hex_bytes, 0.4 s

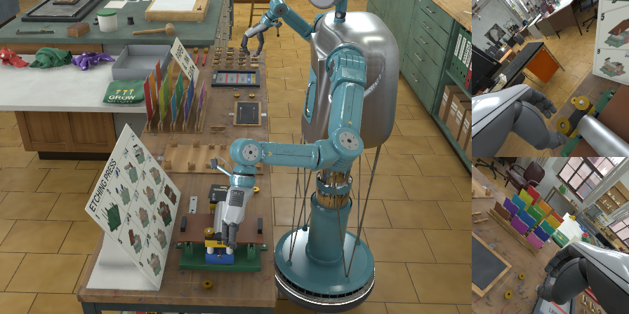R 77 739 2056, 0 100 0, -100 0 4, 27, tips 14 26 124, 21 68 125, 4 68 125. L -6 826 937, 3 99 10, 21 -10 97, 37, tips 14 -18 125, 24 -70 125, 6 -71 126. Base. Camera 949, 0 53 85, 100 0 0

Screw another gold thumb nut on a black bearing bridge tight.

800800800800800800B6F80080080080080080080080080092F745801800800800B1C80C7D27F8800800800800800800800800800
